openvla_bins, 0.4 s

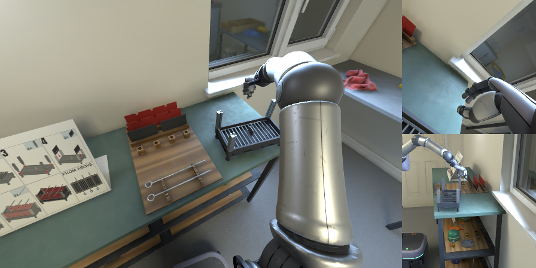R 207 -176 706, 0 61 79, -17 -78 60, 14, tips 13 26 104, 20 53 105, 5 52 105, -8 34 56. Base. Head -18 48. Camera 622, 0 -67 -74

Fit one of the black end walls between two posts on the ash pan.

128 128 128 128 128 128 44 128 128 128 128 128 128 128 128 128 128 128 128 125 211 168 128 128
